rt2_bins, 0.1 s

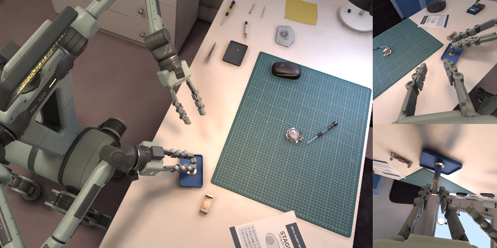R 584 3 88, 69 47 -54, -56 83 0, 24. L 545 141 129, 66 -40 -64, -52 -86 0, 45. Camera 666 -376 1010, -13 47 -87, 93 37 6

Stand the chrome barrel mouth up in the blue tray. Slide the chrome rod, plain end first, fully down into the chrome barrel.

0 128 128 129 128 128 128 202 128 128 128 128 128 128 156
